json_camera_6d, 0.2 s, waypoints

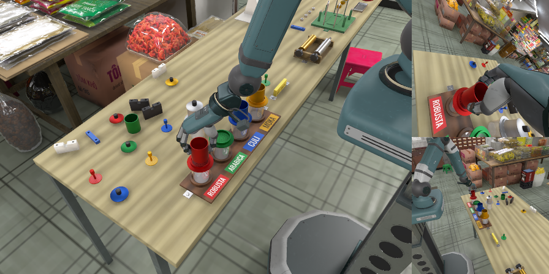R -19 29 856, 3 70 71, -100 3 0, 43, tips 15 15 125, 24 73 125, 6 73 125. Base. Camera 775, -5 -70 -71
{"arm": {"position": [-0.019, 0.029, 0.856], "rotation": [0.020, 0.712, -0.702, -0.999, 0.032, 0.004], "gripper": 0.043, "thumb": [0.015, 0.015, 0.125], "index": [0.024, 0.073, 0.125], "middle": [0.006, 0.073, 0.125]}, "base": [0.000, 0.000, 0.000]}

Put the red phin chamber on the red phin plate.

{"arm": {"position": [-0.020, 0.031, 0.859], "rotation": [0.020, 0.713, -0.701, -0.999, 0.032, 0.005], "gripper": 0.028, "thumb": [0.016, 0.026, 0.123], "index": [0.024, 0.068, 0.125], "middle": [0.006, 0.067, 0.124]}, "base": [0.000, 0.000, 0.000]}
